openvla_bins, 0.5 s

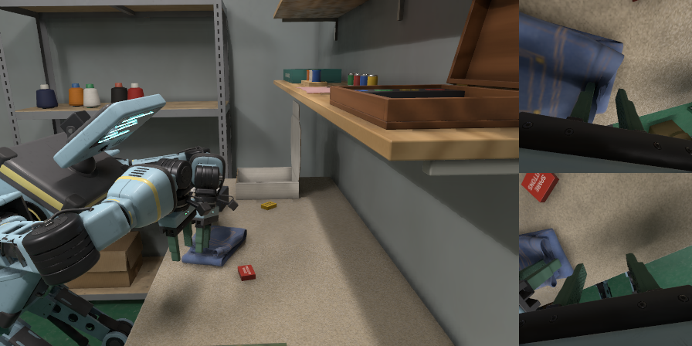R -199 195 970, 3 93 36, -27 35 -89, 60. L -169 220 1117, -7 100 1, -27 -1 -96, 33. Base. Camera 561, -1 -96 -27

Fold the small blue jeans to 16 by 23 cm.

128 128 128 128 128 128 140 126 106 111 105 126 135 75 128 128 128
